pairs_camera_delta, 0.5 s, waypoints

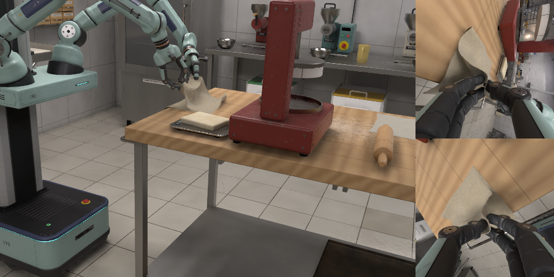R -122 -231 1871, 32 80 51, -87 46 -17, 0, tips 0 -5 175, 15 12 175, -15 9 180. L -56 -278 2028, 17 74 -65, 21 -67 -71, 0, tips 0 9 178, 15 -8 179, -15 -6 179. Camera 1384, 5 -94 -33

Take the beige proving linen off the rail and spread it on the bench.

R: position x=+44 y=-42 z=-39 rotation rx=+16.3 ry=+17.5 rz=-5.2 thumb thumb_x=+0 thumb_y=+18 thumb_z=-9 index index_x=+0 index_y=-6 index_z=-2 middle middle_x=+0 middle_y=-22 middle_z=-10 | L: position x=+51 y=-44 z=-41 rotation rx=-4.2 ry=-15.6 rz=+15.1 grip=+1 thumb thumb_x=+0 thumb_y=-24 thumb_z=-13 index index_x=+0 index_y=+17 index_z=-8 middle middle_x=+0 middle_y=+19 middle_z=-9
